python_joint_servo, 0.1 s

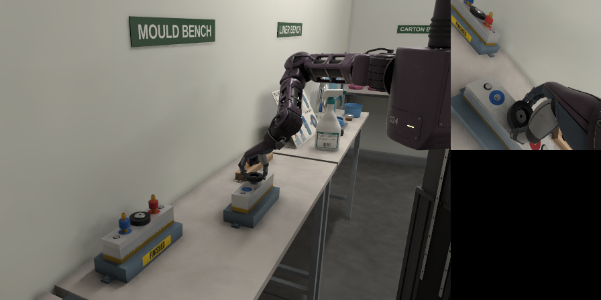R joints 91 68 -129 130 25 -72 113, 404 -282 117, 0 -1 -100, 87 -49 0, 46, tips 13 9 104, 20 68 105, 5 68 105, -8 36 47, -18 35 43. Torso joints 756. Base. Camera 703 755 559, -19 -93 -32, -98 19 0
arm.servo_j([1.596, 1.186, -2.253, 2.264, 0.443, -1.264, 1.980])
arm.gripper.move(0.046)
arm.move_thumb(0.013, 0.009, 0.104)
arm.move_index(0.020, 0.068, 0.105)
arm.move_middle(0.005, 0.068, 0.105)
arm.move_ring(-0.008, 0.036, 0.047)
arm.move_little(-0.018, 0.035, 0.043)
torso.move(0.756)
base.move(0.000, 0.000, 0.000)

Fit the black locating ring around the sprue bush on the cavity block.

arm.servo_j([1.565, 1.169, -2.253, 2.242, 0.418, -1.251, 2.001])
arm.gripper.move(0.032)
arm.move_thumb(0.014, 0.027, 0.102)
arm.move_index(0.018, 0.059, 0.104)
arm.move_middle(0.005, 0.060, 0.104)
arm.move_little(-0.018, 0.035, 0.042)
